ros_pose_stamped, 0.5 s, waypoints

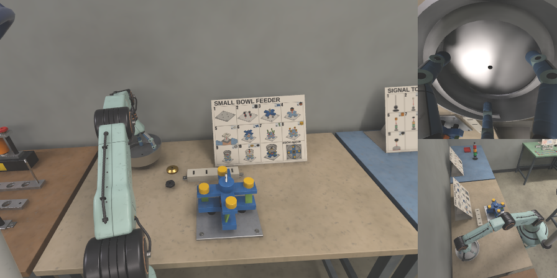R 600 109 62, -12 -13 -98, 70 -71 0, 130, tips 0 -72 148, 64 37 148, -63 37 149. Base. Camera -355 -215 718, 84 0 -54, -3 -100 -5
pose: {position: {x: 0.5997, y: 0.1086, z: 0.0623}, orientation: {x: 0.921, y: 0.380, z: -0.082, w: 0.036}}
gripper: {position: 0.1297}
thumb: {thumb_x: 0.0000, thumb_y: -0.0719, thumb_z: 0.1477}
index: {index_x: 0.0639, index_y: 0.0372, index_z: 0.1482}
middle: {middle_x: -0.0626, middle_y: 0.0369, middle_z: 0.1486}
base: {forward: 0.0000, left: 0.0000, turn_left: 0.000}

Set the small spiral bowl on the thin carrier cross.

pose: {position: {x: 0.6000, y: 0.1085, z: 0.0648}, orientation: {x: 0.921, y: 0.380, z: -0.081, w: 0.036}}
gripper: {position: 0.1419}
thumb: {thumb_x: 0.0000, thumb_y: -0.0939, thumb_z: 0.1387}
index: {index_x: 0.1034, index_y: 0.0547, index_z: 0.1216}
middle: {middle_x: -0.1042, middle_y: 0.0538, middle_z: 0.1215}
base: {forward: -0.0195, left: -0.0057, turn_left: 0.000}
